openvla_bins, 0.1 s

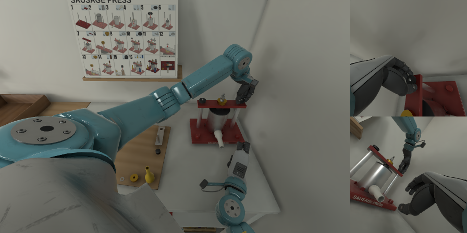R 239 137 547, 34 -12 93, 37 -90 -25, 40, tips 15 19 124, 21 74 125, 4 74 125. L 288 -72 613, -1 74 67, -83 37 -42, 23, tips 16 -29 124, 24 -68 125, 6 -66 125. Base. Head 47 42. Camera 554, 0 -74 -67

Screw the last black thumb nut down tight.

128 128 128 128 128 128 107 128 128 128 128 128 128 128 128 128 128 128 128 128 155 152 19 128 128 128 128 129 128 128 129 128 128 128 128 128 128
